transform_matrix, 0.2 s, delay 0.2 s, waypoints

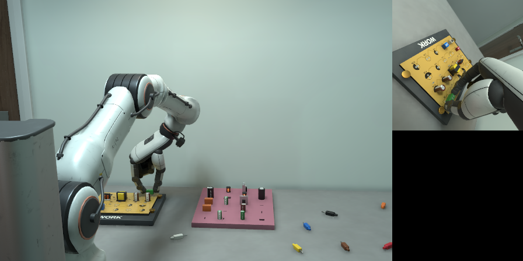R 794 18 62, 24 -2 -97, -14 99 -6, 3, tips 32 50 179, 31 92 180, 8 57 91, -14 53 83, -30 54 77. Base. Camera -658 -344 593, 96 14 -23, 13 -99 -3
matrix: -0.960 -0.143 0.242 0.794 -0.153 0.988 -0.021 0.018 -0.236 -0.058 -0.970 0.062; gripper: 0.003; thumb: 0.032 0.050 0.179; index: 0.031 0.092 0.180; middle: 0.008 0.057 0.091; ring: -0.014 0.053 0.083; little: -0.030 0.054 0.077
base: 0.000 0.000 0.000

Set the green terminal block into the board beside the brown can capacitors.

matrix: -0.961 -0.134 0.240 0.793 -0.141 0.990 -0.009 0.017 -0.236 -0.043 -0.971 0.061; gripper: 0.000; thumb: 0.032 0.055 0.177; index: 0.030 0.087 0.178; middle: 0.008 0.058 0.091; ring: -0.014 0.053 0.084; little: -0.029 0.053 0.078
